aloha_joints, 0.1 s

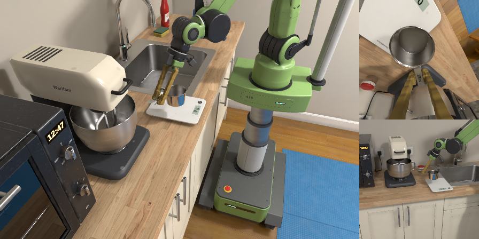R joints 40 6 134 3 61 -9, 521 -381 1040, 39 -28 -88, 53 85 -4, 14. Torso joints 268. Camera 1240 -53 1607, -72 -25 -65, -32 95 0
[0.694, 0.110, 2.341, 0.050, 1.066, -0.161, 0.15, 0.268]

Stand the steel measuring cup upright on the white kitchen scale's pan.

[0.767, 0.130, 2.394, 0.044, 1.076, -0.183, 0.00, 0.268]
